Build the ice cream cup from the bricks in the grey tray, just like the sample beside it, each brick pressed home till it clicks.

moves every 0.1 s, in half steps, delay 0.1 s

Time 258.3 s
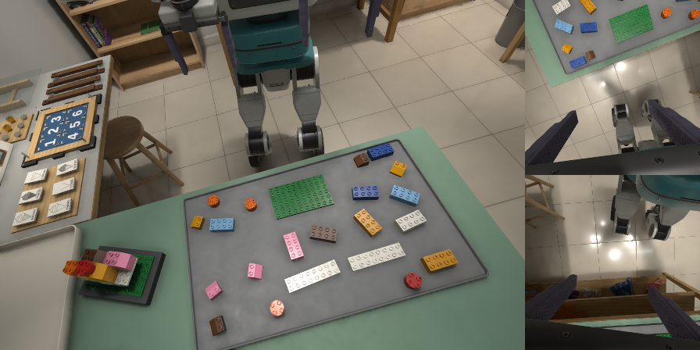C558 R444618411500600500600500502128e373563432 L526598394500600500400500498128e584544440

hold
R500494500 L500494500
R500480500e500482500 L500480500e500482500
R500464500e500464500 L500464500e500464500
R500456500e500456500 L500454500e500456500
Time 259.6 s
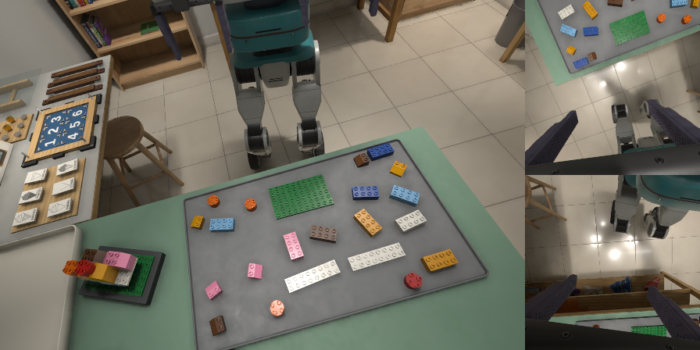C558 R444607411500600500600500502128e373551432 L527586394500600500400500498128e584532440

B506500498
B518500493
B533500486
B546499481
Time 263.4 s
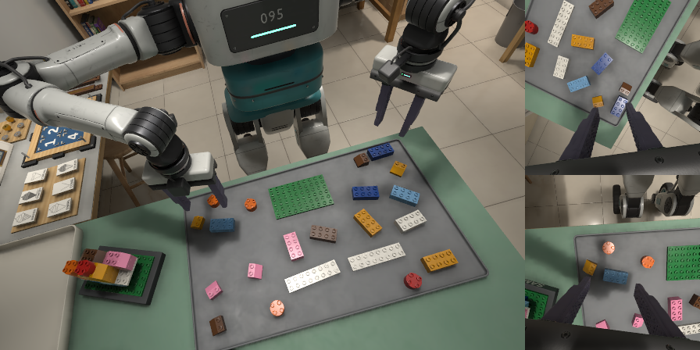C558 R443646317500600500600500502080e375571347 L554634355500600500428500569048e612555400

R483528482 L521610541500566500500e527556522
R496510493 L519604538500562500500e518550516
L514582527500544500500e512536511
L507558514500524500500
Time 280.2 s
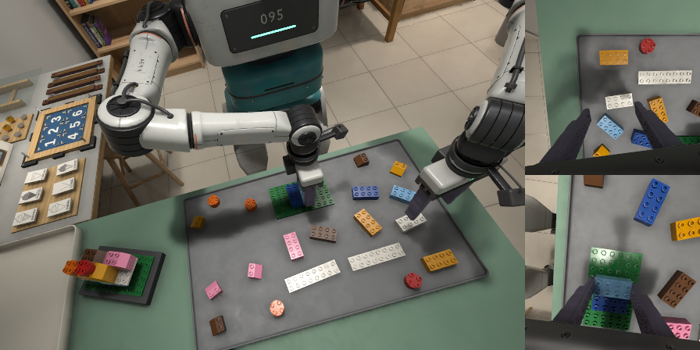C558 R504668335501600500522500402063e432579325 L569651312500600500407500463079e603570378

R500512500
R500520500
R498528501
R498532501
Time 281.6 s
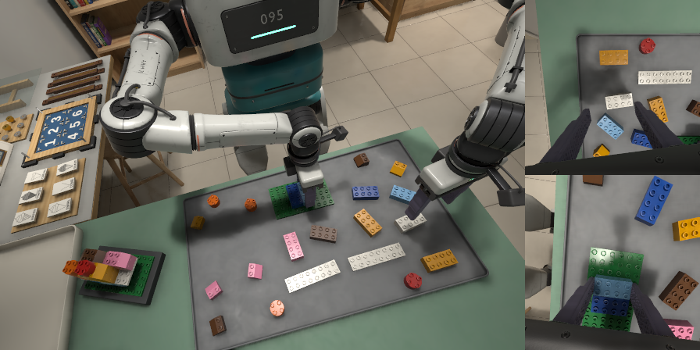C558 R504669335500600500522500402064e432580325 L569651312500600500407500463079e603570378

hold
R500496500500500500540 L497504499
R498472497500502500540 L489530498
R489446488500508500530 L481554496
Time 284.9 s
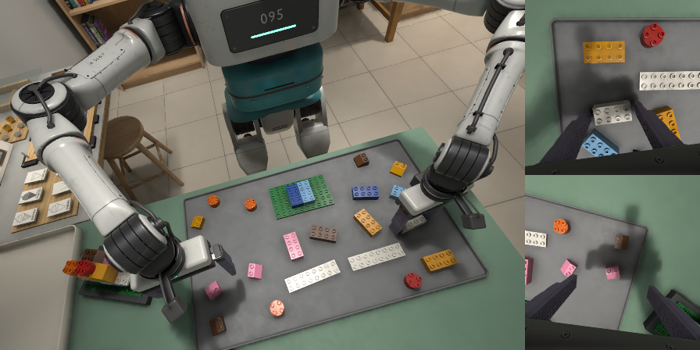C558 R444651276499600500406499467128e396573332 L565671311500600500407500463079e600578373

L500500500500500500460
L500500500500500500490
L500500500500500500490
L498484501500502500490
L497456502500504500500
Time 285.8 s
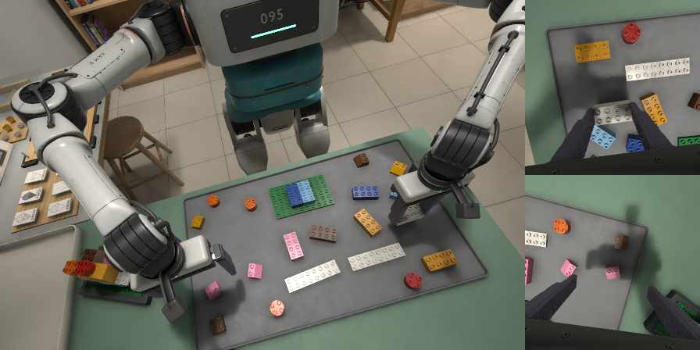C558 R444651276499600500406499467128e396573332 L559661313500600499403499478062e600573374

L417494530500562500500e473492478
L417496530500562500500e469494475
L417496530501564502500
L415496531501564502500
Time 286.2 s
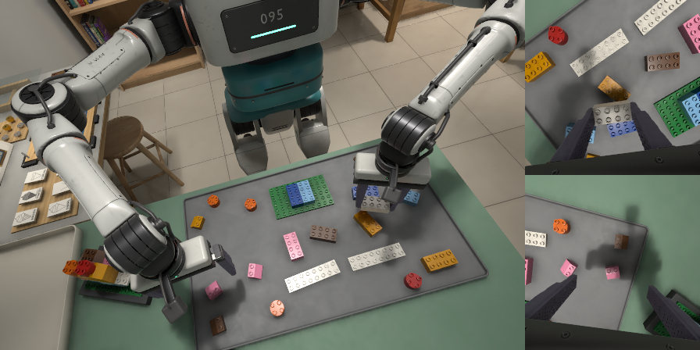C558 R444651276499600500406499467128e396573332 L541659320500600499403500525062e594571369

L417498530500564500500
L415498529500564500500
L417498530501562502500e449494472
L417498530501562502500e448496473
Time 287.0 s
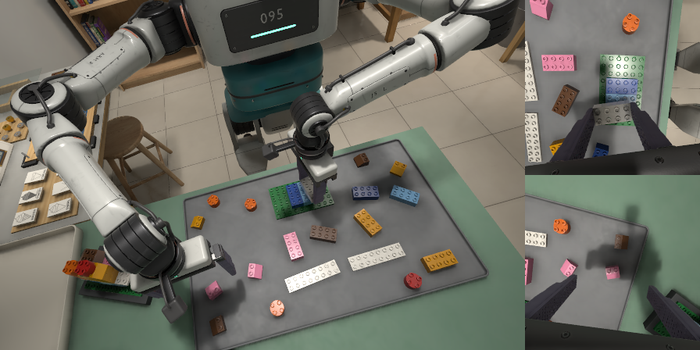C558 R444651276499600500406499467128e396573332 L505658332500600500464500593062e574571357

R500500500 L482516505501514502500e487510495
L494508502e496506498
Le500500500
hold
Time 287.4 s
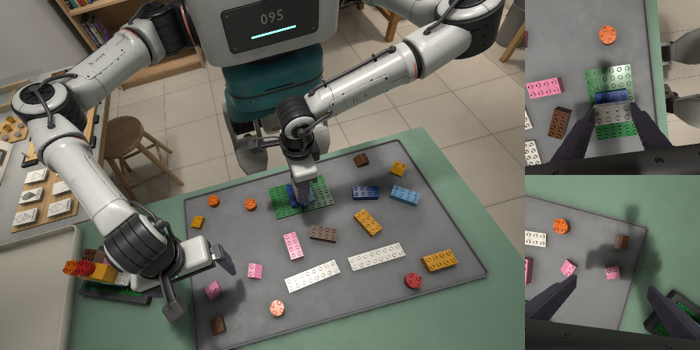C558 R444651276499600500406499467128e396573332 L500661334499600500477500597062e569573355

L500500500500500500500
L500502500
L500508500
L500512500
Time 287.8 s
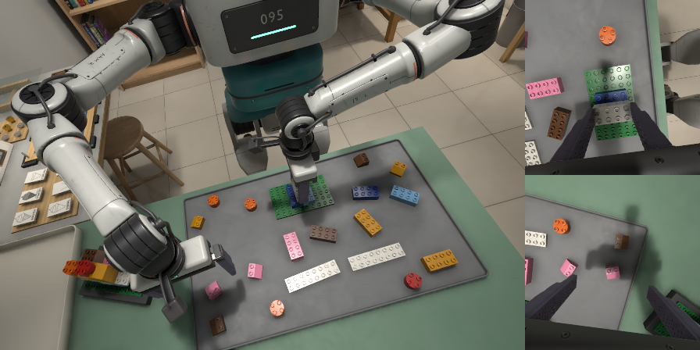C558 R444651276499600500406500467128e396573332 L500661334499600500478500597062e569573355

L500512500
L500510500
L500508500
L500510500
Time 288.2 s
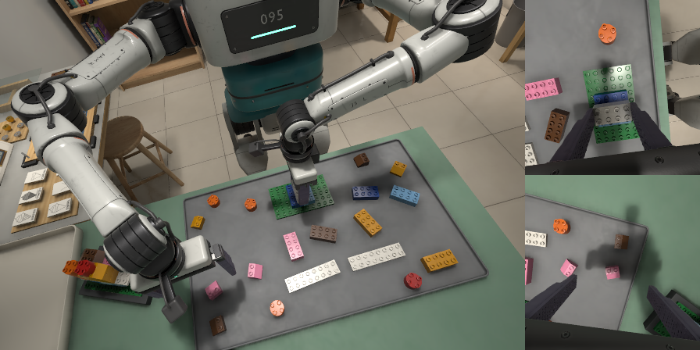C558 R444651276499600500406499467128e396573332 L500663334499600500477500597062e569574355

L500516500499500498500
L500524500
L501532502
L501532502
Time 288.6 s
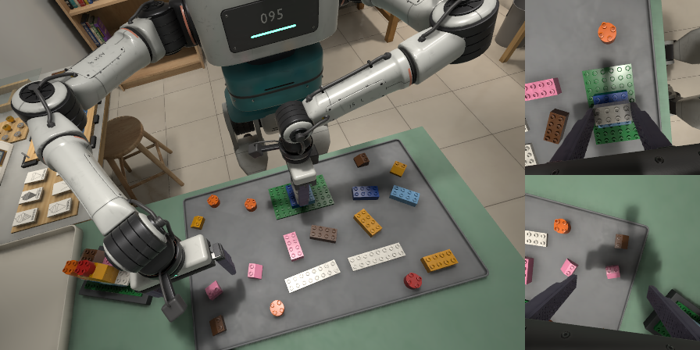C558 R444651276499600500406499467128e396573332 L500665334500600500477501597062e568575355

hold
hold
L501518502
L500506500501500502514
L500502500
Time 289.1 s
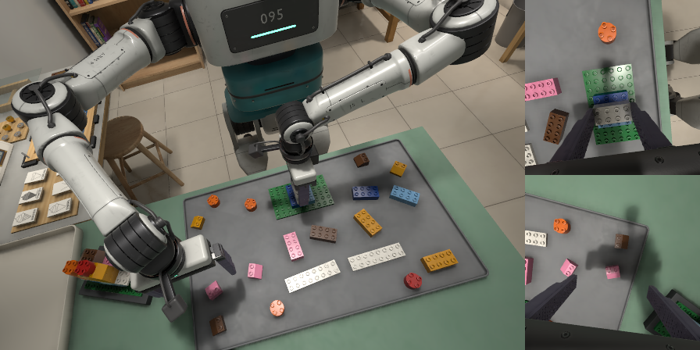C558 R444651276499600500406499467128e396573332 L500665334500600500477500597062e568575355

hold
hold
hold
hold
L500494500500500500503
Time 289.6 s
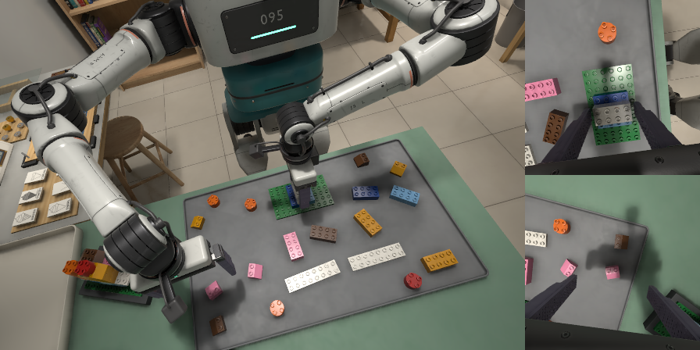C558 R444651276499600500406500467128e396573332 L500665334500600500477500597076e569576355

L503470501500498500500
L512446499500496500500
L550450495500482500500
L591472491500466500500e577476535
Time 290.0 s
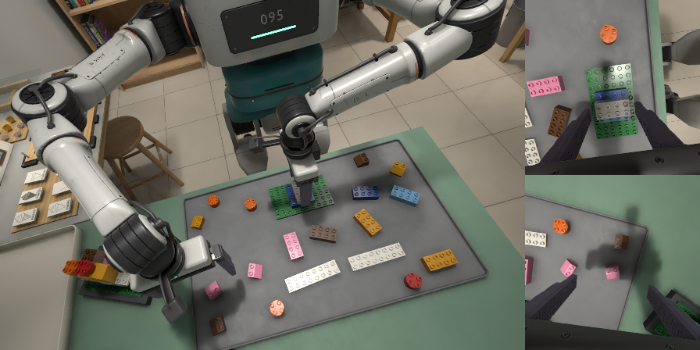C558 R444651276499600500406500467128e396573332 L501659334500600500476500597079e571572356

L614492490500460500500e585486544
L619504489502458499500e584494549
L619512489502458499500
L619514489500458500500
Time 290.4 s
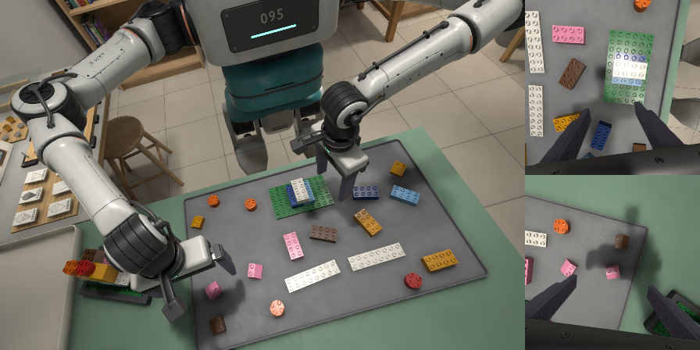C558 R444651276499600500406500467128e396573332 L523655332499600500450500586079e588569365

L620516491500458500500
L617516491502456499500
L611516490501458497500e544504550
L601516492501464497500
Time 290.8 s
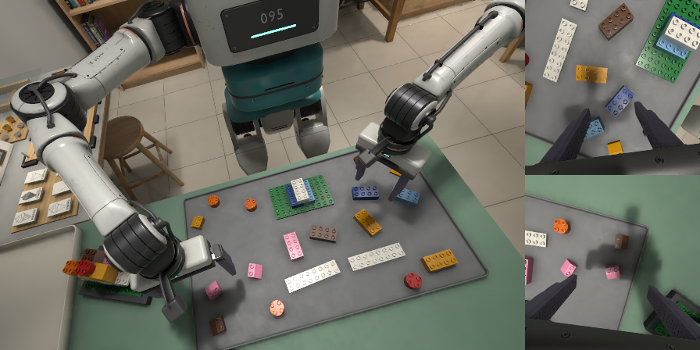C558 R444651276499600500406500467128e396573332 L549658330499600500425499566079e604572379

L572518492499474498500
L543524495500484500500
L519518496
hold
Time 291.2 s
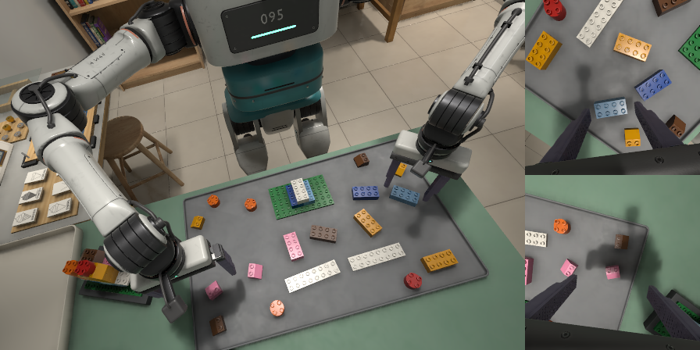C558 R444651276499600500406500467128e396573332 L566663329499600500413499548079e610574386

L500500500
hold
L498502501
L498514501
L498528501
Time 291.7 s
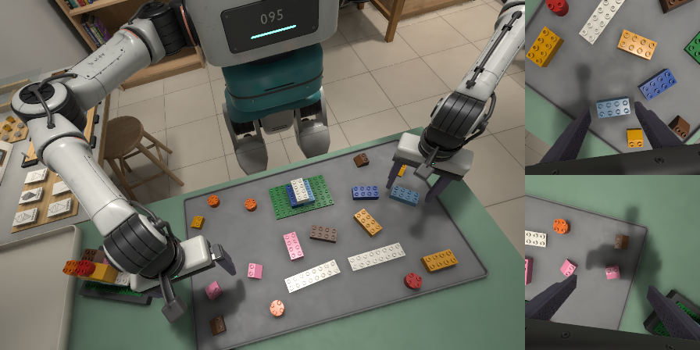C558 R444651276499600500406499467128e396573332 L566664329499600500412500548079e610575386

L500532500
L500530500
L500518500
hold
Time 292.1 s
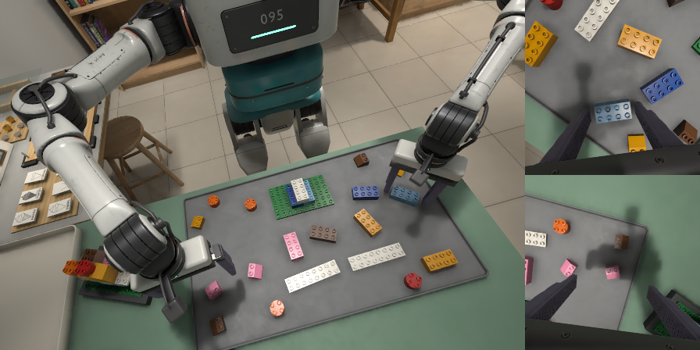C558 R444651276499600500406499467128e396573332 L566670329500600500412500548079e610577385

hold
L500498500500498500460
L500500500500498500460
L500500500500500500460
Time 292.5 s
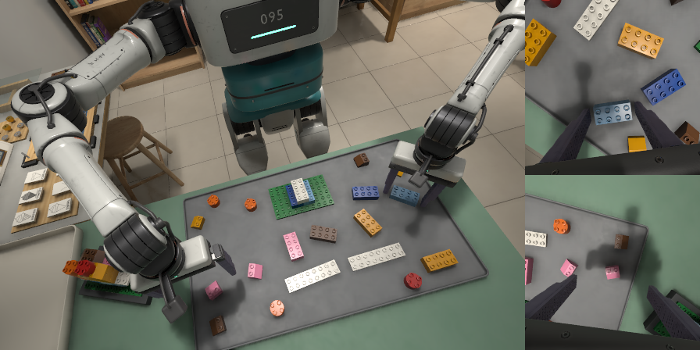C558 R444651276499600500406499467128e396573332 L566671329499600500412500547079e610578385

hold
L500500500500500500460
L500500500500500500490
L500494500500500500490
L496470501500502500490
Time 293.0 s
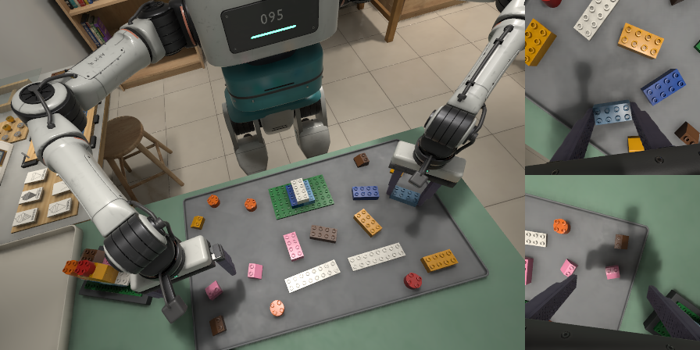C558 R444651276499600500406499467128e396573332 L566671329499600500412500548062e610578385

L486446500500504500500e499472503
L453446503500516500500e483466482
L416458504500528500500
L395470506502534499500
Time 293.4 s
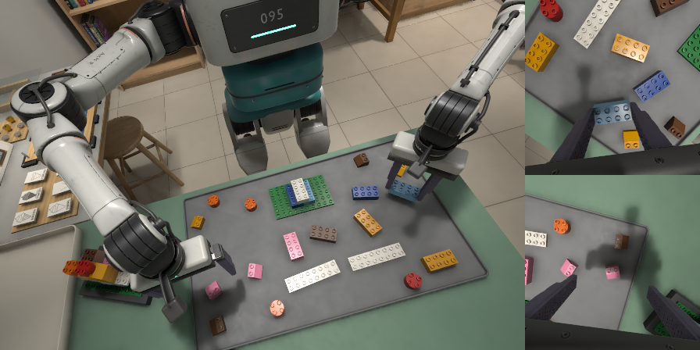C558 R444651276499600500406499467128e396573332 L562662329499600500415500553062e609573384

L388478506500536500500
L385482506500536500500
L385484506500536500500e432488442
L385484506501538502500e428484447
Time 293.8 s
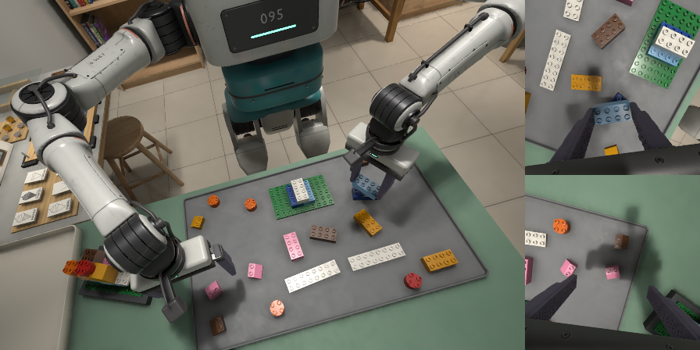C558 R444651276499600500406499467128e396573332 L538656330500600500432500573062e597570372

L385484506499538503500
L385488506498538501500
L387496504498536501500
L394504504499534503500
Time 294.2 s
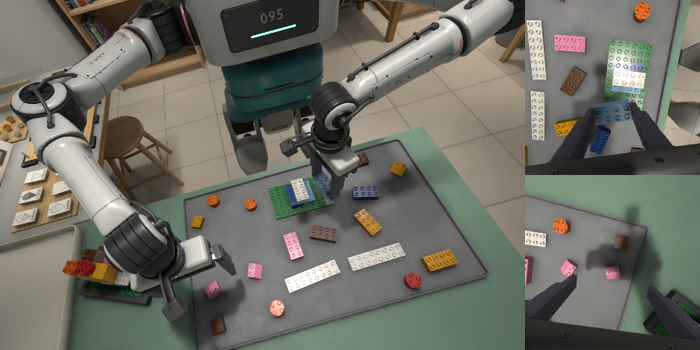C558 R444651276499600500406499467128e396573332 L512653331500600500456500590062e579569360

L407510505501530502500e422508474
L437518504498520501500
L468524503498510501500
L488516501
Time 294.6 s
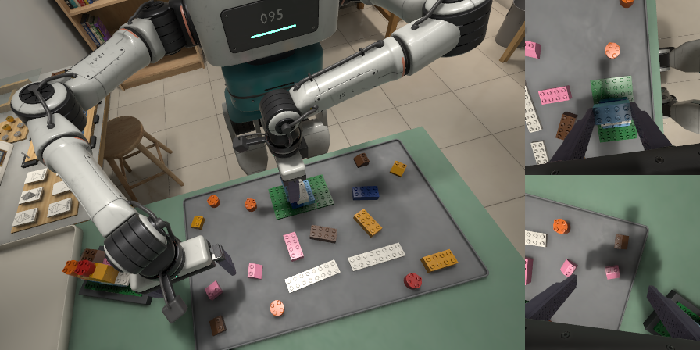C558 R444651276499600500406499467128e396573332 L493655332500600500476500597062e563571354

hold
L500500500500500500500
hold
L502502499
L502510499
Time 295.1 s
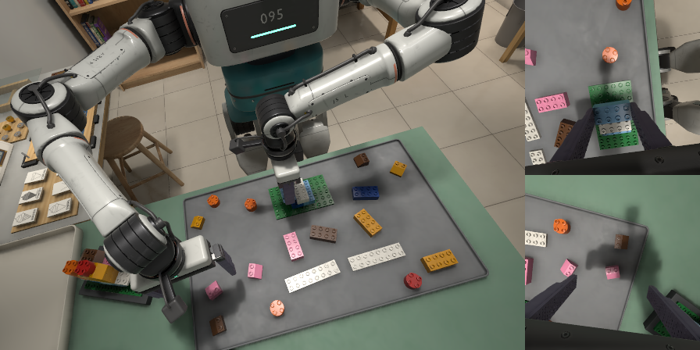C558 R444651276499600500406499467128e396573332 L491657332500600500478500598062e561572353

L502520499
L503522501
L503518501
L503514501
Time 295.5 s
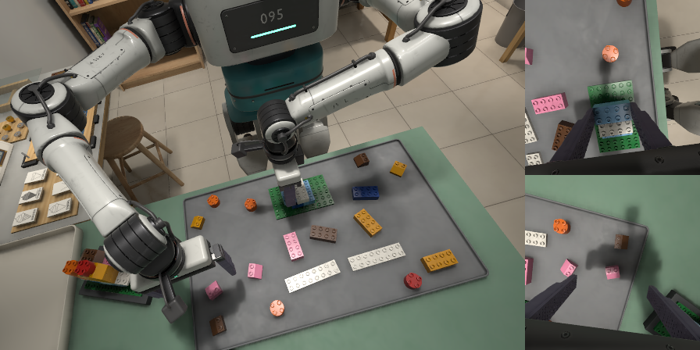C558 R444651276499600500406500467128e396573332 L492661332500600500478500597062e561574353

L502510499
L500508500
L500508500
L500512500
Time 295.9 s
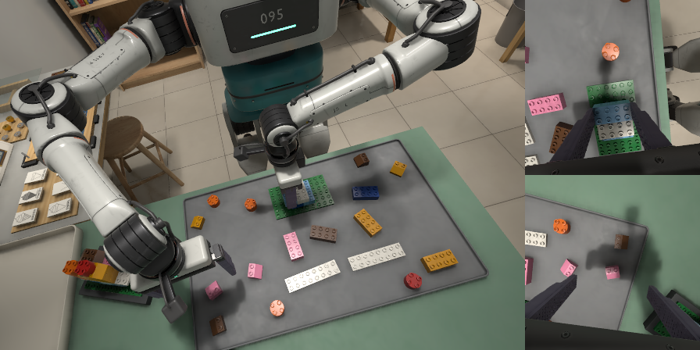C558 R444651276499600500406500467128e396573332 L492663332500600500478500597062e562576353

L500516500
L501524502
L501528502
L501530502
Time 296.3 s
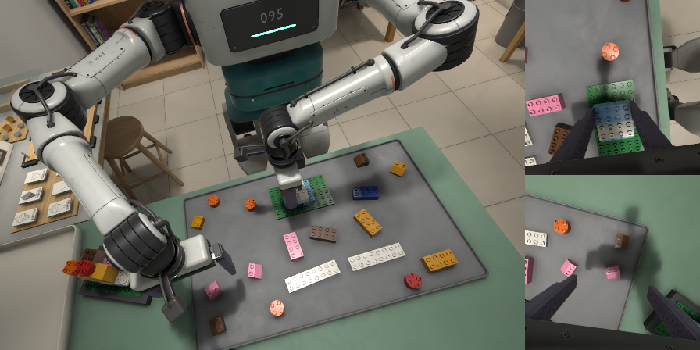C558 R444651276499600500406499467128e396573332 L492664332500600501478499597062e561576353

hold
hold
L500510500
L500502500500500500514
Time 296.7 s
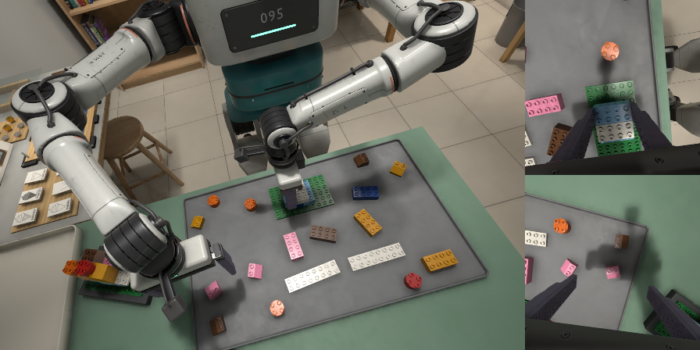C558 R444651276499600500406499467128e396573332 L492665332500600500477500597062e561577353

hold
hold
hold
L502494499498500501503
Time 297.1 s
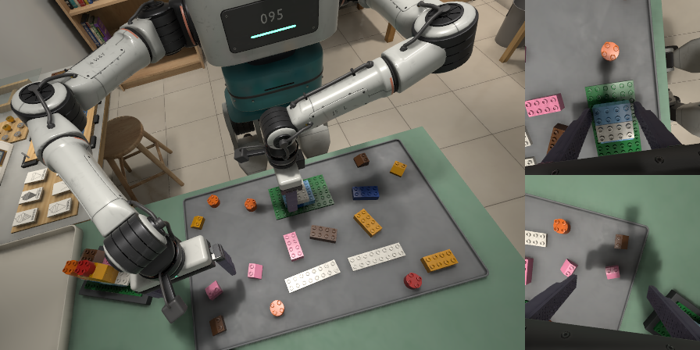C558 R444651276499600500406500467128e396573332 L492665332500600500477500597076e561577353

L504470499500498500500
L512446499500492500500e514464507
L540452499500470500500e539462515
L570470500500448500500
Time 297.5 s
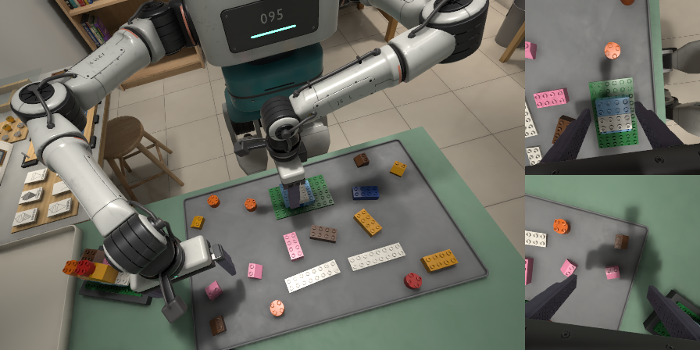C558 R444651276499600500406500467128e396573332 L494657332499600499472501596079e563573354

L588486501503438501500
L589496500503436501500
L588502501502436499500
L587506499499436498500e564490537
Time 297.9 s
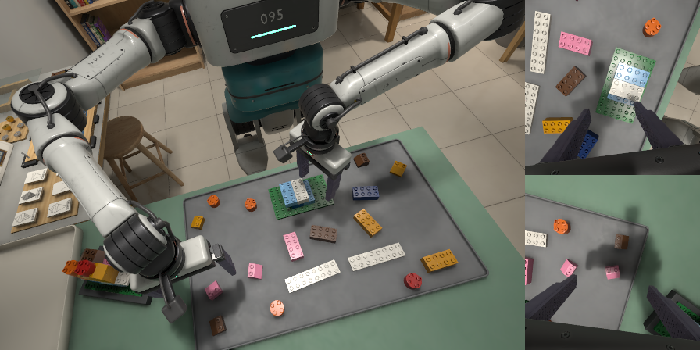C558 R444651276499600500406500467128e396573332 L513655332499600500432499573079e579569360

L589512500500434500500e560492539
L588516498502436499500
L584520499502440499500
L576526502502444499500
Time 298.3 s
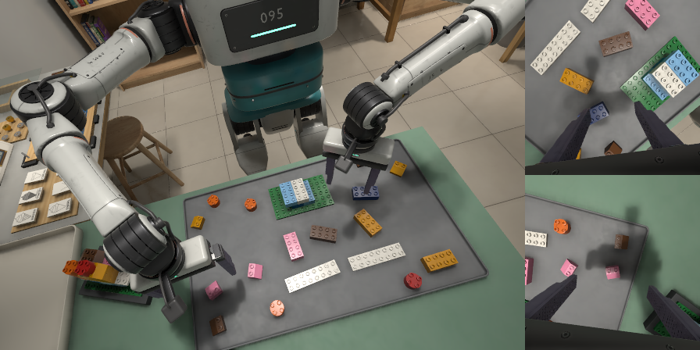C558 R444651276499600500406500467128e396573332 L532657332500600500405500532079e593568369

L556530501500460500500
L533530499500476500500
L514518500
hold
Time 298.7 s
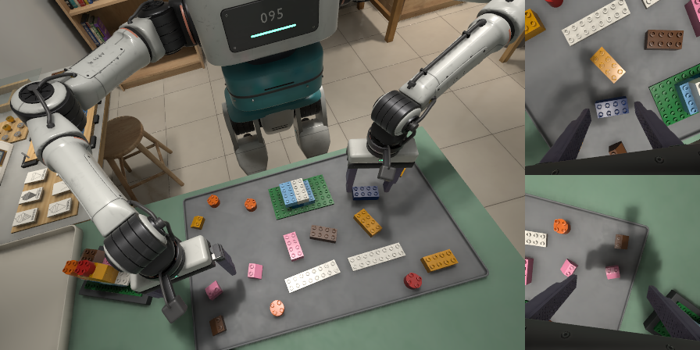C558 R444651276499600500406500467128e396573332 L543663332499600500400499506079e600572375

L500500500499500498500
hold
hold
L498514501
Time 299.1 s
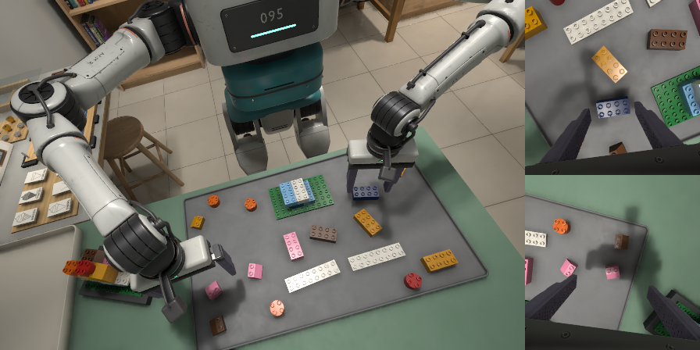C558 R444651276499600500406500467128e396573332 L543664332500600500400500505079e600572375

L498528501500498500500
L500534500
L500530500e492512491
L500518500e494502495
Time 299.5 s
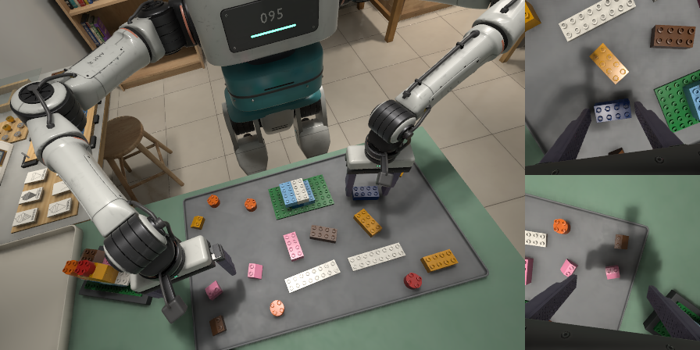C558 R444651276499600500406499467128e396573332 L543669333500600500400500504079e600574374

hold
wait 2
L500500500500500500460
L500500500500500500460
L500500500500500500460
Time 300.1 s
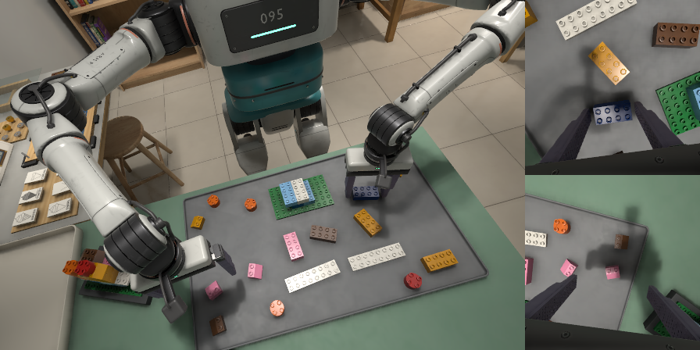C558 R444651276499600500406499467128e396573332 L543671333500600500400500504079e599575373

L500500500500500500460
L500500500500500500490
L500500500500500500490
L500496500500502500490
L493472500500508500500
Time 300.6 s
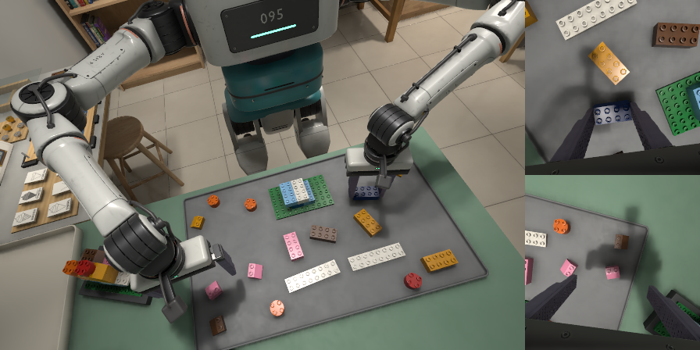C558 R444651276499600500406499467128e396573332 L543671333500600500400500504062e599575373

L484448501500516500500
L466446504500536500500
L451458507502554499500
L444470507502562499500
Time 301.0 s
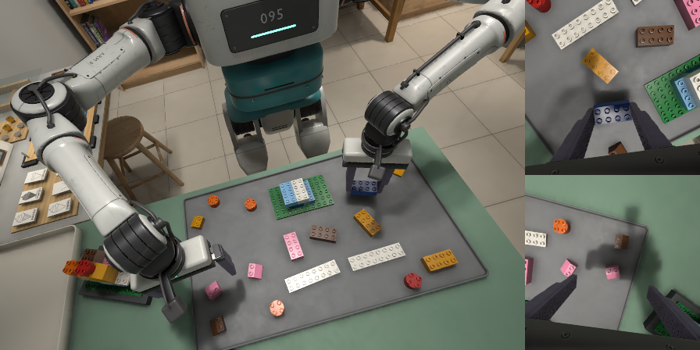C558 R444651276499600500406499467128e396573332 L539662333500600499402500519062e598571373

L441474506500564500500e466486475
L441476506500564500500e463488474
L441480506501564502500e461490475
L441484506501562502500
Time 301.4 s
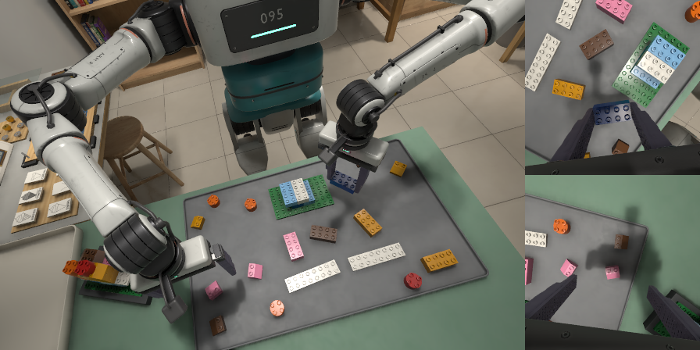C558 R444651276499600500406499467128e396573332 L526656334500600500422500563062e591568367

L441488506498562501500
L446498505498560501500
L453510505500552500500
L466518504500536500500
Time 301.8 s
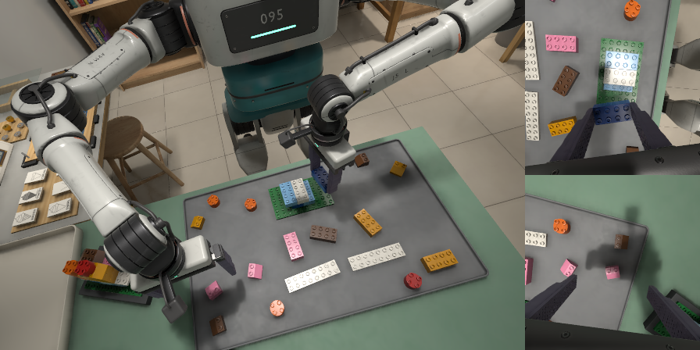C558 R444651276499600500406499467128e396573332 L514654335500600500459500591062e582568362

L479522502498522501500
L491514501
hold
L500500500500500500500
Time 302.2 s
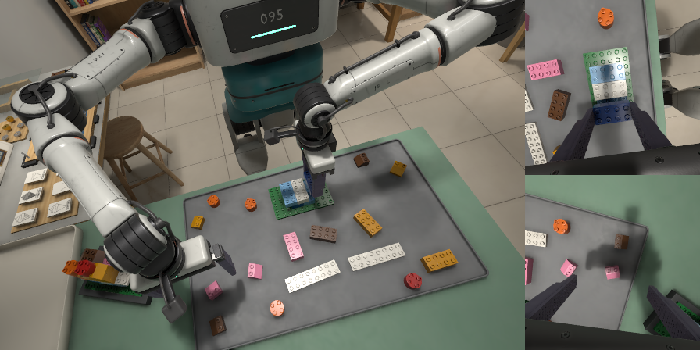C558 R444651276499600500406499467128e396573332 L508657336500600499477501597062e578571359

hold
L500502500
L498510501
L497520499e492506496
L496522498e492506496
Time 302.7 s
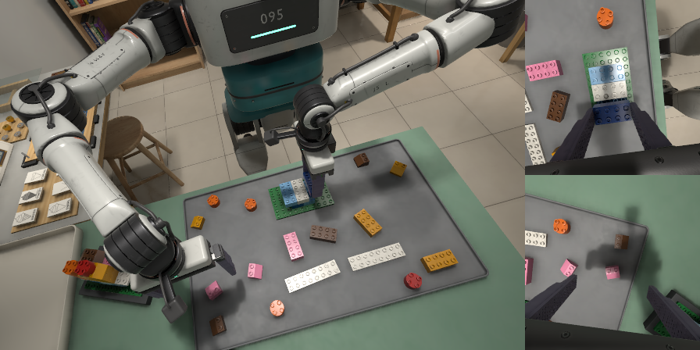C558 R444651276499600500406499467128e396573332 L508659336500600499477500597062e578571359

L496518498501500502500e492508496
L497514499
L500510500500500500500
L500508500
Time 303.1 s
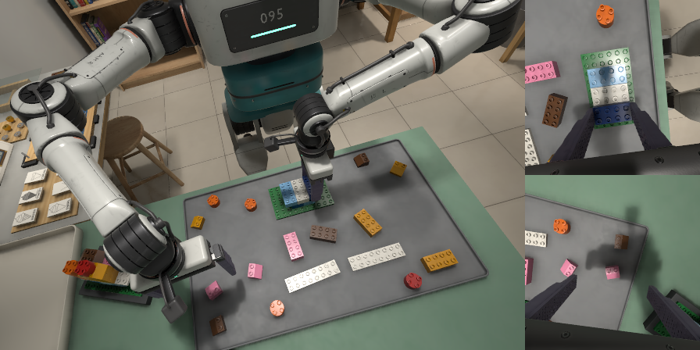C558 R444651276499600500406500467128e396573332 L508663336499600500477500597062e576573358

L500508500
L500512500
L501516502
L501522502
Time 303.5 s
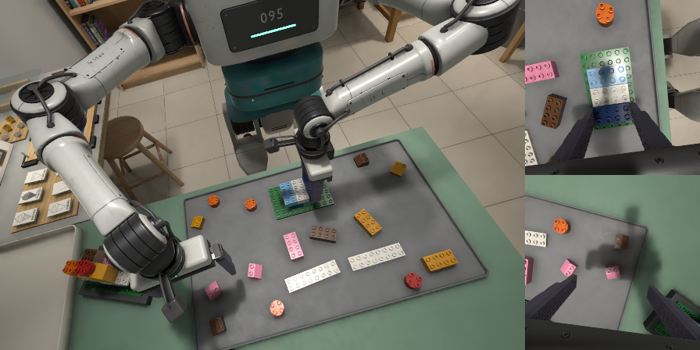C558 R444651276499600500406499467128e396573332 L508663336499600500477499597062e576574358

L501526502
hold
L501522502
hold
hold
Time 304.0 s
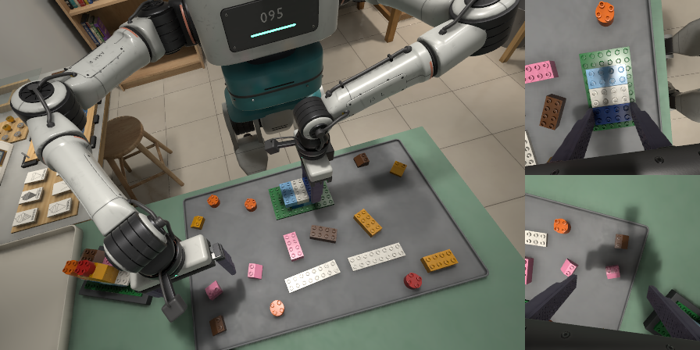C558 R444651276499600500406499467128e396573332 L508664336499600500477500597062e576574358

L501512502
L500504500500500500514
L500502500
hold
hold
